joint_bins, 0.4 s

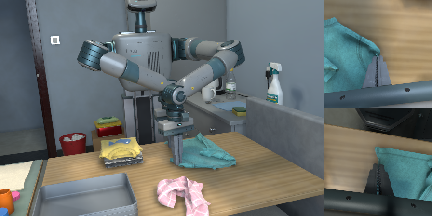R joints 94 6 -117 112 83 -64 103, 446 41 14, 0 0 -100, -7 100 0, 4. L joints 89 12 -111 82 92 -69 -94, 638 19 16, 0 0 -100, 29 -96 0, 3. Torso joints 679. Base. Camera 1679 -245 478, -95 20 -23, 21 98 -5

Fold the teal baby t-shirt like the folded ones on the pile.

128 128 128 128 128 128 128 0 128 129 128 129 128 128 129 12 128 128 128 128
